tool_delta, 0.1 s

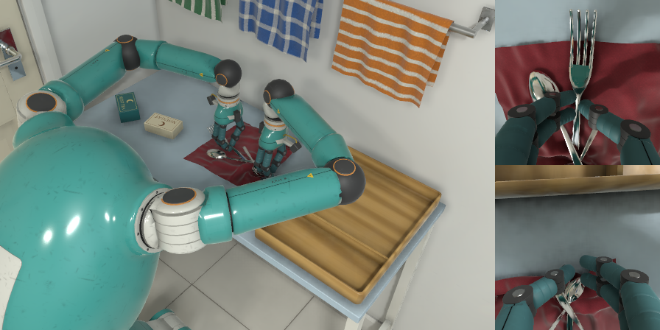R 69 922 974, -5 100 -6, -66 -8 -75, 5, tips 0 -12 145, 12 11 147, -12 11 146. L -44 940 1104, 0 100 -1, 75 0 66, 2, tips 0 10 145, 12 -9 146, -12 -9 147. Base. Camera 966, 1 68 73, 100 -1 0

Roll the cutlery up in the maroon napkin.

Rt500500500i500500500m500500500 L504500496500500500499t500485493i500510495m500512495 B500500500
